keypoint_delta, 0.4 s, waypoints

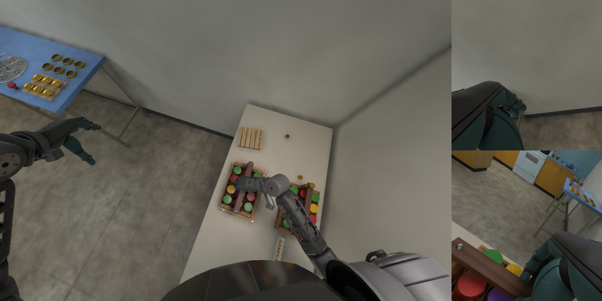R 85 775 73, -3 100 -7, -96 0 30, 21, tips 15 28 124, 21 63 125, 4 63 125, -12 63 122. L -411 432 178, 0 100 0, 18 0 -98, 96, tips 15 12 123, 21 -106 124, 4 -106 125, -13 -107 122. Base. Camera 1722, 0 94 34, 100 0 0

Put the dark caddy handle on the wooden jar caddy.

R500506500486500505514501496t501519494i500489497m500496499r500497499 B500500500
